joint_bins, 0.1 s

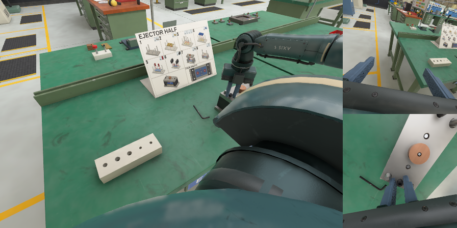R joints 71 108 -83 99 -86 79 52, 266 -596 102, 0 0 -100, -87 -49 0, 17. L joints -30 31 76 133 -66 83 -35, 277 390 265, 79 -53 -32, -56 -83 0, 110. Torso joints 388. Base. Head -46 45. Camera 86 -58 498, 49 -50 -71, -72 -70 0

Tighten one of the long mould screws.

126 127 130 126 129 129 85 38 128 128 128 128 128 128 128 255 128 128 128 128 128 128
